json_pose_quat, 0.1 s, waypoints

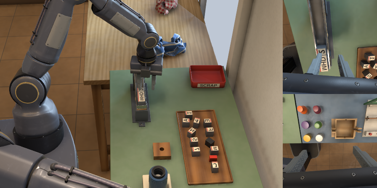R 345 -459 1128, 0 0 -100, 0 -100 0, 110. L 441 325 908, 0 0 -100, 97 -26 0, 38. Base. Camera 271 -749 1912, 10 71 -69, 99 -14 0
{"right": {"position": [0.345, -0.459, 1.128], "rotation": [0.000, -1.000, 0.000, 0.001], "gripper": 0.110}, "left": {"position": [0.441, 0.325, 0.908], "rotation": [0.001, 0.792, 0.610, 0.001], "gripper": 0.038}, "base": [0.000, 0.000, 0.000]}

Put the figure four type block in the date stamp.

{"right": {"position": [0.347, -0.460, 1.127]}, "left": {"position": [0.499, 0.288, 0.906], "rotation": [-0.001, 0.927, 0.374, -0.001]}}
